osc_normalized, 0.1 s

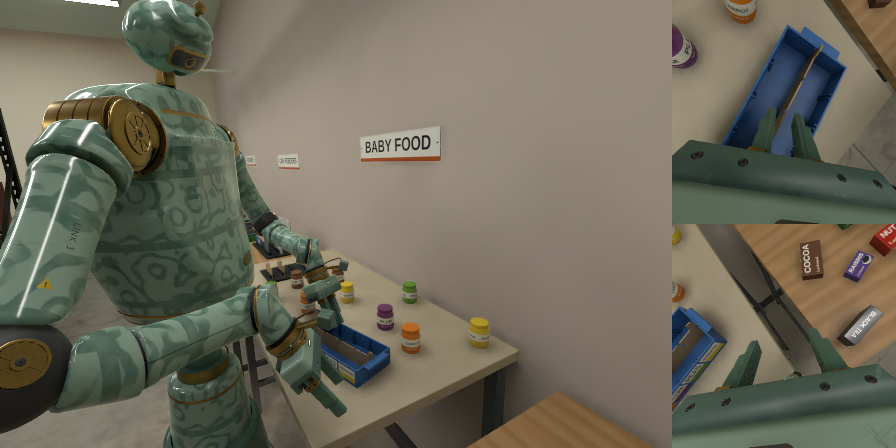R 338 -234 977, 58 2 -82, 2 -100 -1, 64. L 343 70 941, 33 -33 -88, -53 -84 12, 22. Base. Camera 346 -719 1388, 2 98 -21, 100 -3 -5

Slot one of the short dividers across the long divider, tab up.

[0.000, 0.000, 0.000, 0.000, 0.000, 0.000, -0.17, -0.040, 0.084, 0.020, 0.012, 0.082, 0.159, 0.59, 0.000, 0.000, 0.000]
